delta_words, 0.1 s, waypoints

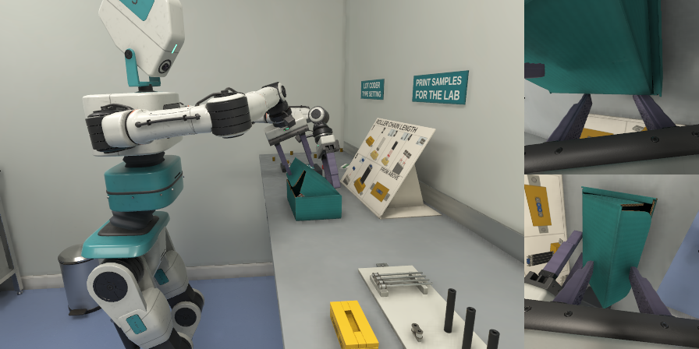R 113 245 1055, 32 91 27, -94 34 -4, 66. L 233 326 1081, 13 90 -42, 2 42 91, 75. Base. Camera 389, -1 24 97, 100 4 0

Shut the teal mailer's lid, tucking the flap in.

R right 15 down 10 away 1 tipleft 3 close 1 L right 0 tipaway 0 close 1 B500500500
